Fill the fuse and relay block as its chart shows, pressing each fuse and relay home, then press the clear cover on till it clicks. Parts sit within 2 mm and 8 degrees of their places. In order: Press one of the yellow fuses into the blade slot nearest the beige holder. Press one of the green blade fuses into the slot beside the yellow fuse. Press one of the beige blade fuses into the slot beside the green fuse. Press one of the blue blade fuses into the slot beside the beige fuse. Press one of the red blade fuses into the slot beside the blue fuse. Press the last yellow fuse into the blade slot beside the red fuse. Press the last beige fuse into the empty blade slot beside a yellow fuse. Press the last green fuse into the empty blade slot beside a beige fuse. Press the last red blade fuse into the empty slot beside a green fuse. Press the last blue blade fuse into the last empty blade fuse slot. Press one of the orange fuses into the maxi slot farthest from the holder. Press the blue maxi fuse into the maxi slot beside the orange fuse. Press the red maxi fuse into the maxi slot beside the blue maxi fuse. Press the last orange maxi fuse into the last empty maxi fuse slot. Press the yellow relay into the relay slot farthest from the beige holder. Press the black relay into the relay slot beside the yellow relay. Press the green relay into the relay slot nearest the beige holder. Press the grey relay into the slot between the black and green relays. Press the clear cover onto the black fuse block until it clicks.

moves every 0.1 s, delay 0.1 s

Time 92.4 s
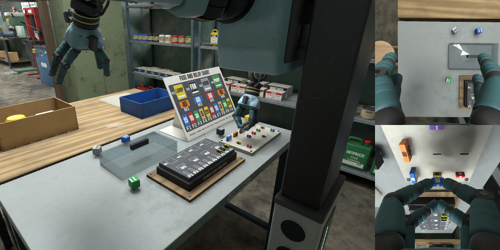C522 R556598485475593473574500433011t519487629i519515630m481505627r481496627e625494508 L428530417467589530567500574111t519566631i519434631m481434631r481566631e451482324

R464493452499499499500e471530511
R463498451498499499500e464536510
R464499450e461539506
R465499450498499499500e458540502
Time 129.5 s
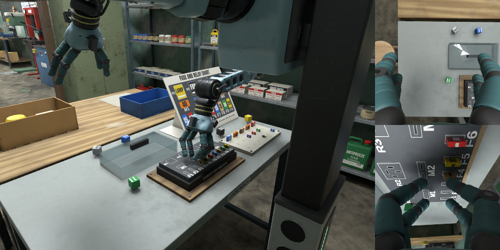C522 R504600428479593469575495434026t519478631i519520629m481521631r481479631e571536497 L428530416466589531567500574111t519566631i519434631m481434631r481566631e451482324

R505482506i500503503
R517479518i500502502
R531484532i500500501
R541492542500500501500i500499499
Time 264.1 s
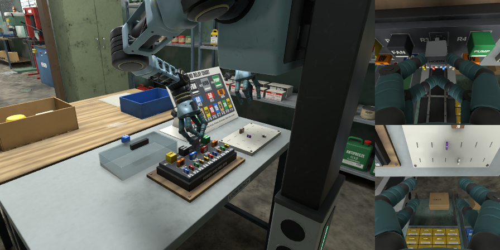C522 R564571494525594476567501574059t519463631i519538631m481538631r481462631e621492512 L508595452534585459573503568021t518518630i519481631m481495626r481504626e463515411

L501502499500505500500
L502504499500508500500
L503505498500507500500t500472486i501544469m500527481r500473480
L503504497500504500500
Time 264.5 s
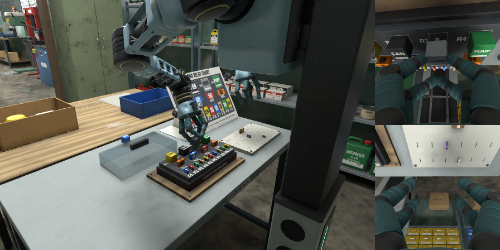C522 R564571494525594476567501574059t519463631i519538631m481538631r481462631e621492512 L508596453532585458576503565021t518518630i519481631m481495626r481504626e464515412

L501504497
L500503498
L499504498
hold
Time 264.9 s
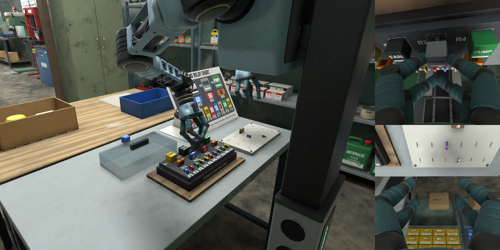C522 R564571494525594476567501574059t519463631i519538631m481538631r481462631e621491512 L509597452531585457578503562021t518518630i519481631m481495626r481504626e466516413

L499504498
hold
hold
L498499498
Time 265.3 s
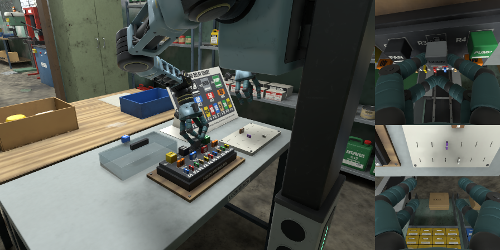C522 R564571494525594476567501574059t519463631i519538631m481538631r481462631e621492512 L509597452531585457578503562021t518518630i519481631m481495626r481504626e466516413

L498496499
L498495499
hold
hold
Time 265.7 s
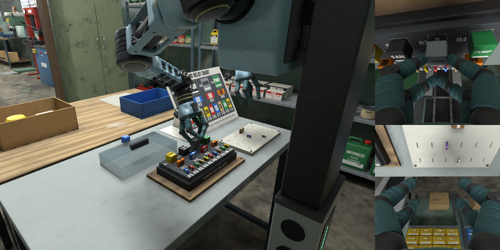C522 R563571494525594476567501574059t519463631i519538631m481538631r481462631e621492512 L508596453531585457578503562021t518519630i519481631m481495626r481504626e465515412

hold
hold
hold
hold
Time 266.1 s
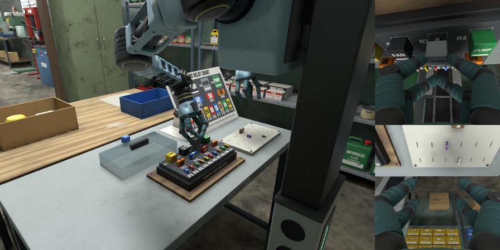C522 R564571494525594476567501574059t519463631i519538631m481538631r481462631e621491512 L508596452531585457578503562021t518519630i519481631m481495626r481504626e465515412

L500500499
hold
L500500499
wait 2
L500500498
L500501497
L501502496
L502503496
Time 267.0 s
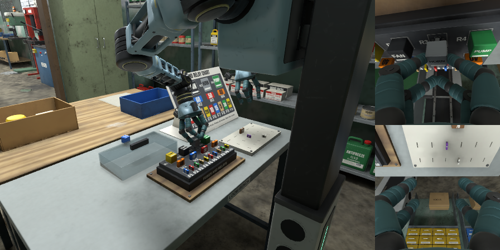C522 R564571494525594476567501574059t519463631i519538631m481538631r481462631e621492512 L508596452531585457578503562021t518519630i519481631m481495626r481504626e465515412

L501503497
L500503499
L499503499
L500503499
